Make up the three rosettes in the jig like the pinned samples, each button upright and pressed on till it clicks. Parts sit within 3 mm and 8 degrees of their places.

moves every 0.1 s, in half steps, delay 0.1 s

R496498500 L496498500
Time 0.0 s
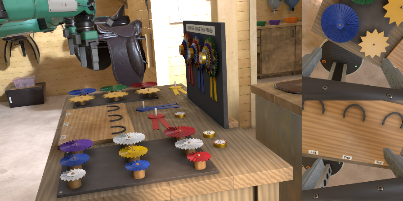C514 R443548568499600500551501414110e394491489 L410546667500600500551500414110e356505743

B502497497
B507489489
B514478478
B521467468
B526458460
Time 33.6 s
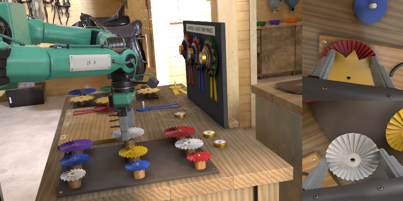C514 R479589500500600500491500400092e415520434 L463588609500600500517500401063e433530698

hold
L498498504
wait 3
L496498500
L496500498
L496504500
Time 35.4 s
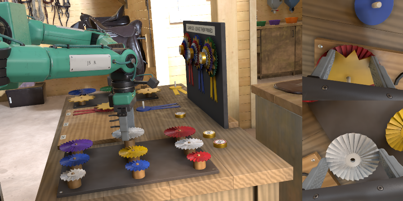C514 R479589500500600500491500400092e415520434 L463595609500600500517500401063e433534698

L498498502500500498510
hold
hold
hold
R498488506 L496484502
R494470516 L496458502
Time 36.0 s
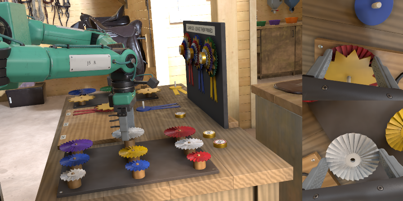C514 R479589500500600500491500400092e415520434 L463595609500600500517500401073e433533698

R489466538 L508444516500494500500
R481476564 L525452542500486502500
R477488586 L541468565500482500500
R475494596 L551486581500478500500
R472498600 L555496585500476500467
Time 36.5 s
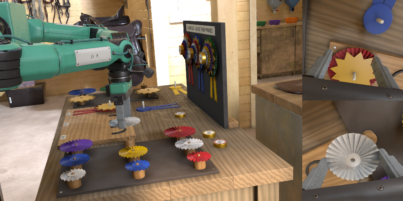C514 R476583513500600500491500400092e421523438 L468584617500600500526500403073e431527703

R470498602 L555498585500476500500
R470498600 L555498585500478500500
R472498600e569524565 L555498585500478498500
R472498600 L555498585500476498500
R472498600 L555498585500476500500
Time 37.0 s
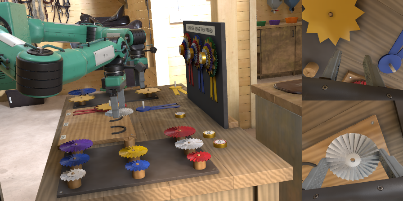C514 R468583543500600500491500400092e443532456 L486584643500600500549500413040e423525714

R472500600 L555498585500478500500
R470500600 L555498585500478498500
R470498600 L555498585502476498500
R472498600e551516597 L555498583502476500500
R472498600 L555498581500476500500
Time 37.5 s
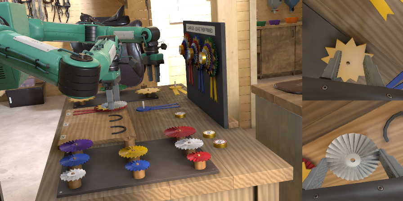C514 R460583571500600500491500400092e458539482 L502584667500600500567500426040e422524715

R473498598 L555498583500478498500
R471498596 L555496583500478498500
R471498594 L553496579502478498500
R475500586 L549500571502478498500
R479504574 L543502563502482500500
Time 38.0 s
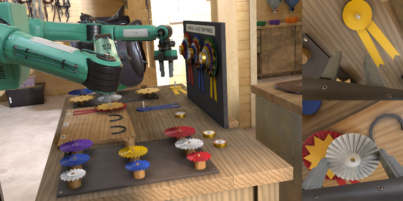C514 R453583595500600499491499400092e465542505 L516584688500600500580500441040e425523712

R483510554 L531510544502488500500
R490520530 L516522520500492498500
R494520512 L504522506
R496510502e500498502 L500508500
Re502494498
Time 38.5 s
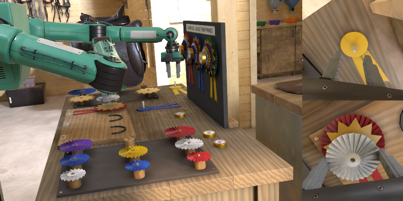C514 R450588609500600500491500400092e466545518 L523589700500600499587500450040e430524705

hold
hold
hold
hold
R500498496 L496496494
R500498494 L496496492
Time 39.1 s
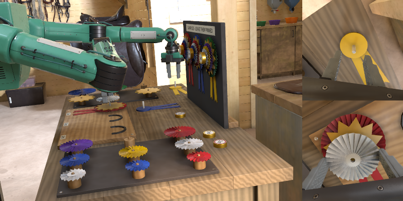C514 R450588608500600500491500400092e466545518 L523589699500600500586500450040e430524705

hold
hold
hold
R502500498 L502510502
R506502496 L506522506
R504504496 L502530502502498500500
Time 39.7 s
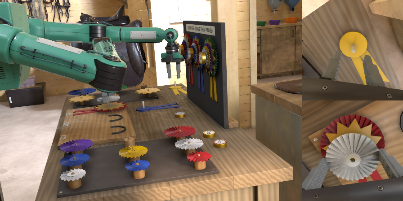C514 R450588608500600500491500400092e466545517 L524590699500600500586500450040e431525704

R500506496 L498534498
R498508498 L498530498500500500500
R498508498 L498520498
R498512498 L496510498
R500518498
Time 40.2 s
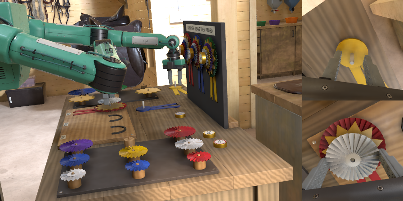C514 R451590608500600500491500400092e465546517 L525598700500600500587500450040e432528702

R500516498
R500512498
R498506498
hold
L498496498500500500460
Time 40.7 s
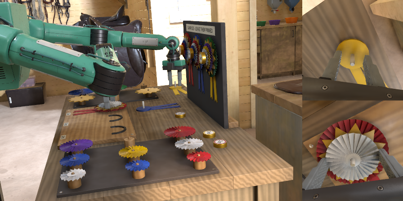C514 R451594608500600500491500400092e465548516 L524599700500600500587500450040e431529702

hold
hold
hold
hold
hold
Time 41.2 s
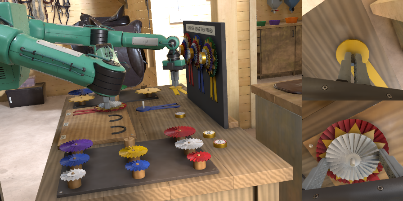C514 R451594608500600500491500400092e465548516 L524598700500600500587500450006e432529701

hold
L496492498
L496486498
L496478498
L496474498
L498482498
L498492498
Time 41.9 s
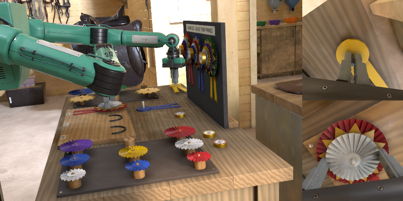C514 R451594608500600500491500400092e465548516 L524595700500600500587500450006e431527703

hold
hold
R498498498500500500510
R498498498500500500509
hold
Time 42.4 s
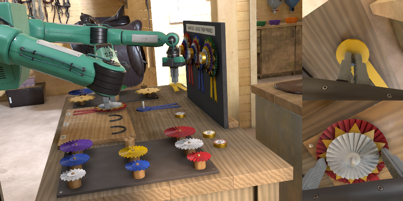C514 R451594608500600500491500400102e465548516 L524594700500600500587500450006e431527703

hold
R498484498 L498484498
R498454498 L498462498
R496444476 L492442490500504500500
R495458438 L486434474500508500500
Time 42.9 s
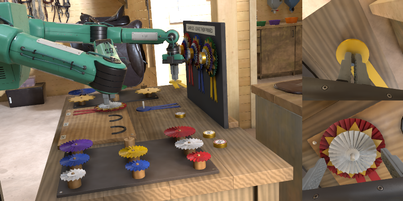C514 R451586606500600500491500400101e466545515 L524587699500600500586500449006e431523704

R495476406 L479444446500514500500
R494490392e482486394 L467470417500522500500
R494498388500500500485 L463490401500526500500
R494498390 L461498401500526500500
R494500392 L460500399500526500500
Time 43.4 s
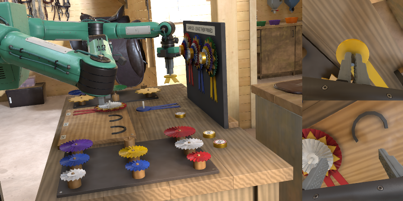C514 R450583578500600500491500400086e459541486 L516580678501600500574500433006e428521709

R494500392 L460498399500528500500
R492498390 L462498399500528502500
R492498390 L462498399500526502500
R494500392e422460397 L462500399498526500500
R494500392 L461500401498526500500
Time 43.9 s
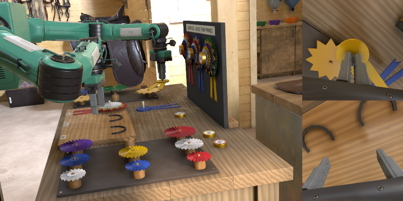C514 R449583550500600501491501400086e445536461 L507580653500600501557500418006e429522706

R494498392 L461498401500526500500
R494498392 L461498401500526500500
R494498392 L461498401500526500500
R492498392 L459500403500526500500
R492498394 L461498403500526500500
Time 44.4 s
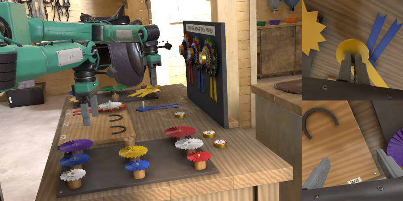C514 R448583517500600501491501400086e410519432 L496580622501600501531500405006e437524694

R494498394 L461498403498528502500
R494498392 L461498401498528502500
R494498394 L461500403500526500500
R492496394e410452489 L461498403500526498500
R492498396e420460495 L461498403498526500500
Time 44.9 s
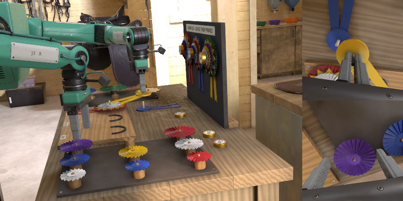C514 R446583487500600501491501400086e382503424 L486580594500600501506501400006e444524678

R493500404e434470499 L461498403498526500500
R493506416e452474501 L461498403500526500500
R495514438 L461498401500526500500
R497526466498500500500 L461498401498526500500
R498526488 L461500403498528500500
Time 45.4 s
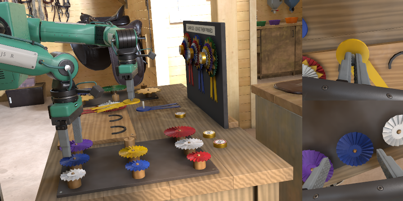C514 R446587467500600501491501400086e370496425 L476580566500600500481500402006e448524656

L461498403500528500500
L461498405500526498500
R496498504 L459502405498526498500
L465516419498522500500
L477536444500518500500
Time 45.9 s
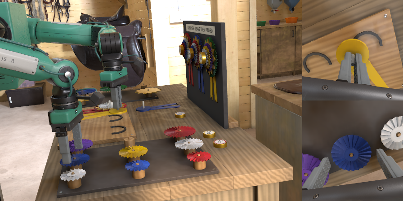C514 R445589466500600500491500400086e371497425 L466582540500600500457500410006e448524632

L488546470500514500500
L494544492
L496532502
R498496502
L498500502
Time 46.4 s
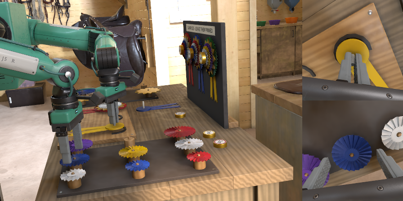C514 R446589467500600500491500400086e371497425 L465592536500600500451500413006e446529627

hold
hold
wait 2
R498498504 L498498506
R498498506
L498498504
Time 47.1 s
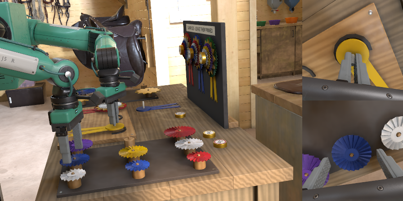C514 R446589467500600500491500400086e371497425 L465592536500600500451500413006e446529628

hold
hold
R498504500 L494502500498500508500
R498510500 L490504498496502518500
R500514502 L494504498496502518500
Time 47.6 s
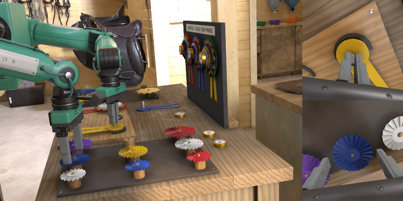C514 R446590467500600500491500400086e372497425 L464593536493600499451496413006e446531628

R500514502 L498504500498500514500
R498510500 L502504502498500508500
R496504500 L504502504
R496500502 L502502504502500490500
L500504502504500482500
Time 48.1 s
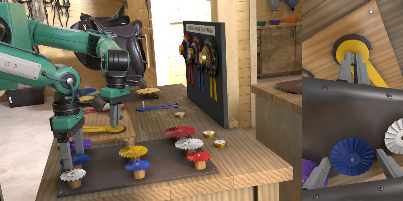C514 R446593467500600500491500400086e373497424 L465594536489599498451493413006e445532627

L498504502502500482500
L496502502502500486500
L496502502500500492500
hold
hold
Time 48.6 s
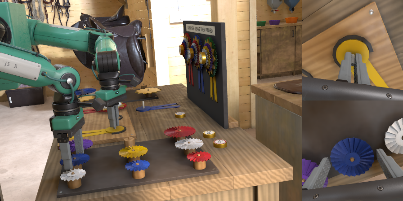C514 R446593467500600500491500400086e373497424 L464594536500600499451499413006e446530628

R498498502500498500485
hold
hold
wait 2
R498494502500502500496
R498488502
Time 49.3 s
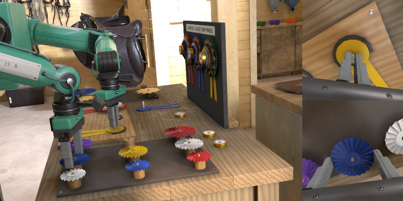C514 R446593467500600500491500400075e373497425 L464594536500600500451499413006e446530628

R498478502
R498474502
R498482502
hold
hold
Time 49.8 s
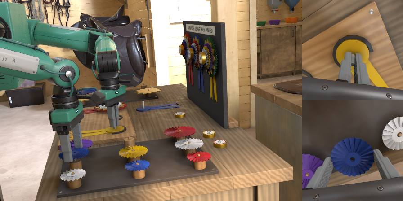C514 R446589467500600500491500400075e371497425 L464594536500600499451499413006e446530628

hold
L498500502500500498520
hold
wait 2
R498488506 L498482502
R498470518 L498454502
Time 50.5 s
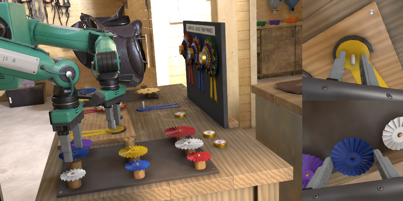C514 R446589467500600500491500400075e371497425 L464594536500600500451500413026e446529628

R499466540 L496442522500498500500e508480518
R501478570 L495452560500494500500
R503488594 L497472590500492500500
R502494606 L496490604500492502500
R502498608 L494498608500492502540
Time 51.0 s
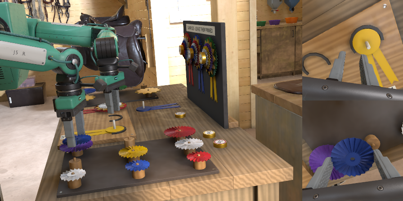C514 R446583484500600500491500400075e382503425 L464584550501600500454500411026e449525646

R500500608 L492498610500490500540
R500500606 L492498608502490500540
R500498608 L494500608502492500540
R502498608e611558542 L494500610500492500533e477504598
R502498608 L494498610500492500500e471504598
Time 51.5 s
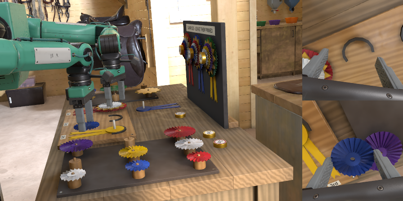C514 R447583511500600500491500400075e404516429 L463584577501600500461500408097e446525669

R502498608 L494498608500492502500
R500498608 L494498608500490502500
R500498606 L494498608502490500500
R500498608 L492498608502492500500
R500498608502500498500 L492500608500492500500
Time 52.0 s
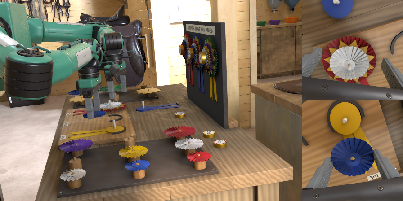C514 R448583540499600500491500400075e435532449 L462584607500600500470500405110e435524697

R500498608e578530603 L494500608500492500500
R502500608e572524609 L494498608500492500500
R502500606e562522613 L494498606500492500500
R500498606 L494498606502490500500
R500498606 L494498606502490500500
